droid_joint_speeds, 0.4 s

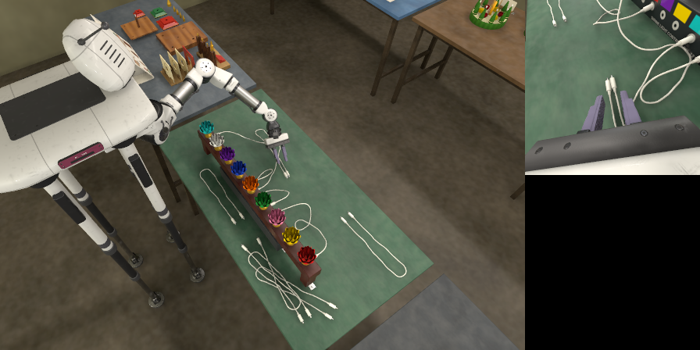R joints -29 99 123 93 24 36 87, 716 -251 857, -17 -68 -71, -97 25 0, 29. Torso joints 685. Base. Camera 53 -1069 2248, 32 47 -82, 81 -58 -2

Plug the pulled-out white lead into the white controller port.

[0.07, -0.20, 0.02, -0.24, 0.04, 0.06, 0.10, 0.82, 0.000, 0.000, 0.000, 0.000]
